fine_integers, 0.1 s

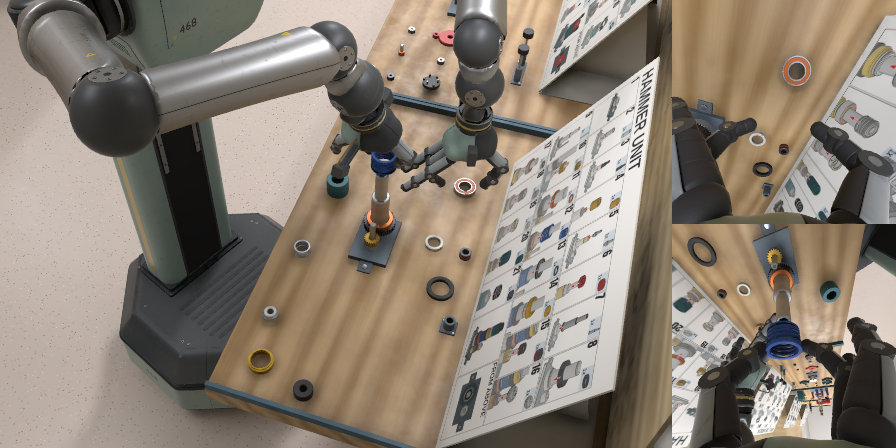R 469 44 1014, -8 40 -91, -98 -18 0, 37, tips 0 -28 145, 23 77 145, 0 27 146, -23 79 145. L 542 189 877, 1 0 -100, 78 63 0, 60, tips 0 39 137, 23 -102 130, 0 -38 138, -23 -102 129. Camera 1014 -663 1945, -42 46 -78, 74 67 0
46871,4426,101377,-21823,18195,4669,3716,0,-2826,14489,2303,7732,14531,0,2660,14644,-2303,7867,14479,54174,18890,87671,13508,28287,31,5971,0,3932,13723,2303,-10229,12953,0,-3809,13842,-2303,-10234,12948

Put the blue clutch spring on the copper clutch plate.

46899,4416,100858,-21808,18194,4733,2218,0,-1685,14191,2303,7805,14488,0,952,14138,-2303,7891,14480,54171,18894,87663,13510,28292,43,6027,0,4012,13665,2303,-10174,13018,0,-3868,13851,-2303,-10221,12968
